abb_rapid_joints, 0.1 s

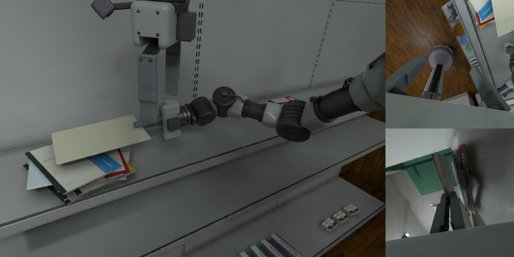R joints 25 38 -3 71 -49 18 120, 674 -295 77, 76 65 -8, -6 -5 -100, 6. L joints 142 -11 -135 81 -39 58 -172, 512 -49 279, 0 0 -100, 0 -100 0, 104. Torso joints 835. Camera 392 330 436, 16 -87 -46, -98 -21 7
T_ROB_R: MoveAbsJ [25.4,37.7,-3.3,71.4,-48.6,17.8,119.5], vmax, fine, tool0;
T_ROB_R: g_MoveTo 6.0;
T_ROB_L: MoveAbsJ [142.0,-10.6,-135.4,81.1,-38.5,58.0,-171.9], vmax, fine, tool0;
T_ROB_L: g_MoveTo 104.0;
Set_torso [835.2];

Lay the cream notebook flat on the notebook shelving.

T_ROB_R: MoveAbsJ [20.5,42.3,0.3,72.6,-50.8,23.5,119.5], vmax, fine, tool0;
T_ROB_R: g_MoveTo 0.8;
T_ROB_L: MoveAbsJ [141.9,-10.5,-135.4,81.1,-38.5,58.0,-171.9], vmax, fine, tool0;
